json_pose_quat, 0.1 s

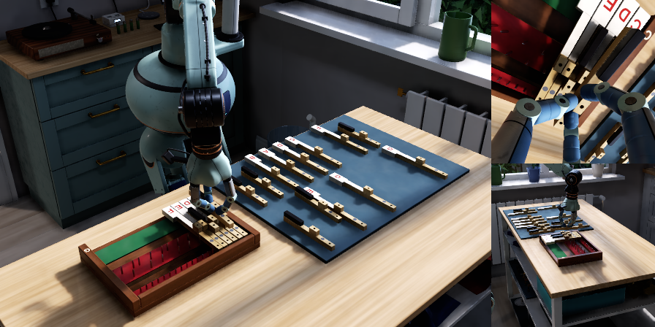R 501 -336 105, -8 9 -99, 0 100 9, 10, tips 0 -3 144, 18 7 146, -16 6 146. Base. Camera 1322 -957 837, -64 56 -52, 66 75 -1
{"arm": {"position": [0.501, -0.336, 0.105], "rotation": [0.039, 0.004, -0.998, -0.044], "gripper": 0.010, "thumb": [0.000, -0.003, 0.144], "index": [0.018, 0.007, 0.146], "middle": [-0.016, 0.006, 0.146]}, "base": [0.000, 0.000, 0.000]}

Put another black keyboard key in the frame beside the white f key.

{"arm": {"position": [0.505, -0.376, 0.099], "gripper": 0.000, "index": [0.010, 0.006, 0.143], "middle": [-0.008, 0.005, 0.143]}}
